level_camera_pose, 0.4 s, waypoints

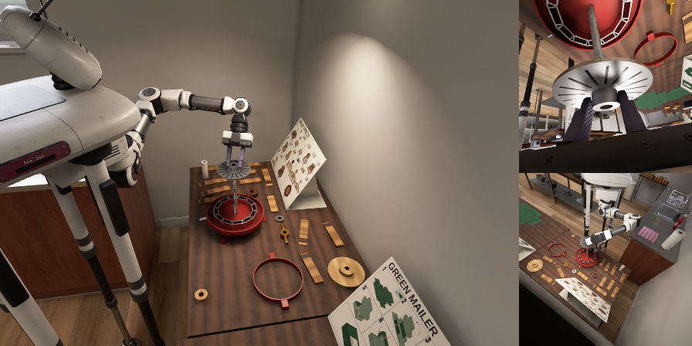R -86 651 1003, -11 77 -63, 98 0 -18, 35. Base. Camera 1730, 1 57 82, 100 -2 0
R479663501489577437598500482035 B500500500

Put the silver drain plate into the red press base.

R479701501488576437598500482000
